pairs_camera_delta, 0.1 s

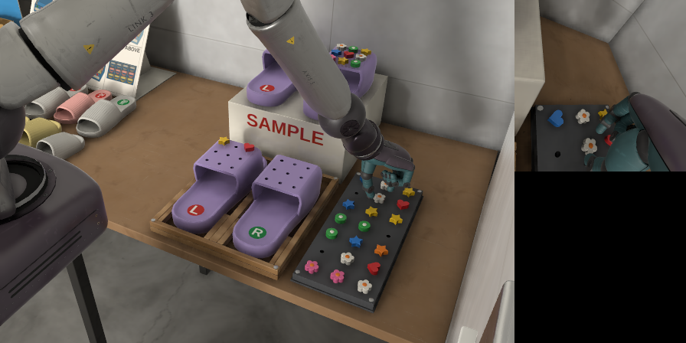R 241 34 1012, 3 80 61, 91 -27 30, 18, tips 15 24 125, 15 70 126, 6 44 74, -9 40 66, -21 39 60. Base. Camera 656, 0 -80 -59

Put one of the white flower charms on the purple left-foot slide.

position x=+0 y=+1 z=+1 grip=+1 thumb thumb_x=+0 thumb_y=+0 thumb_z=+0 index index_x=+0 index_y=+0 index_z=+0 middle middle_x=+0 middle_y=+0 middle_z=+0 ring ring_x=+0 ring_y=+0 ring_z=+0 little little_x=+0 little_y=+0 little_z=+0 | base forward=+0 left=+0 turn_left=+0.0
